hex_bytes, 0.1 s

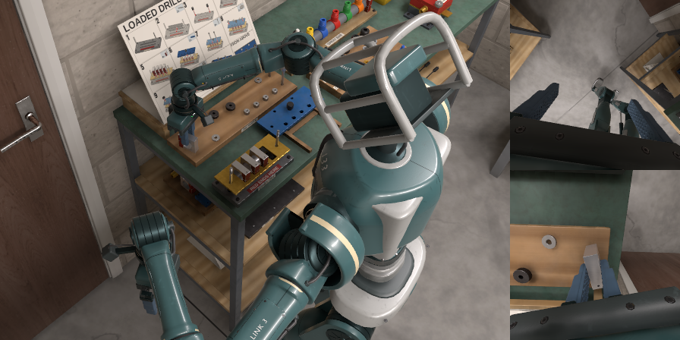R -139 1220 1051, 1 100 0, -48 0 -88, 19. L -154 1100 544, 0 100 0, 19 0 98, 110. Base. Camera 1286, 3 79 61, 100 -4 0

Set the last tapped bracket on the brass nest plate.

8017FE774800800800EB9800800800800800800000800800800
